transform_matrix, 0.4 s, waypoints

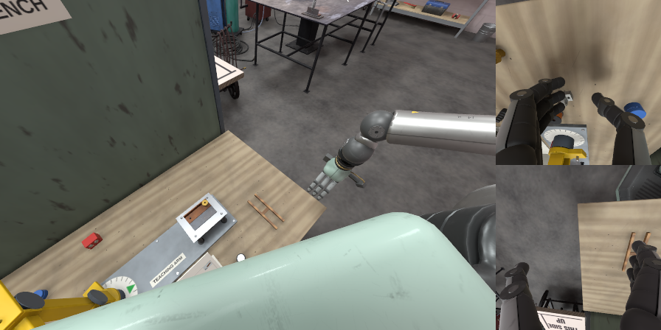R 376 -419 217, 15 -8 -99, -48 86 -14, 126, tips 0 -86 138, 23 85 140, 0 85 140, -23 84 140. L 161 762 49, 1 -23 -97, 95 31 -7, 41, tips 0 30 145, 23 -29 147, 0 -29 147, -23 -29 147. Base. Camera 122 -18 836, 54 -16 -83, -28 -96 0
right matrix: -0.864 -0.481 0.151 0.376 -0.495 0.865 -0.080 -0.419 -0.092 -0.144 -0.985 0.217; gripper: 0.126; thumb: 0.000 -0.086 0.138; index: 0.023 0.085 0.140; middle: 0.000 0.085 0.140; ring: -0.023 0.084 0.140
left matrix: -0.316 0.949 0.005 0.161 0.923 0.309 -0.229 0.762 -0.219 -0.068 -0.973 0.049; gripper: 0.041; thumb: 0.000 0.030 0.145; index: 0.023 -0.029 0.147; middle: 0.000 -0.029 0.147; ring: -0.023 -0.029 0.147
base: 0.000 0.000 0.000

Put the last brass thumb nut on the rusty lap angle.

right matrix: -0.864 -0.481 0.151 0.375 -0.495 0.865 -0.081 -0.419 -0.091 -0.145 -0.985 0.216; thumb: 0.000 -0.087 0.138; ring: -0.023 0.085 0.140
left matrix: -0.277 0.961 -0.005 0.054 0.960 0.277 -0.031 0.763 -0.028 -0.014 -1.000 0.059; thumb: 0.000 0.031 0.145; middle: 0.000 -0.029 0.146
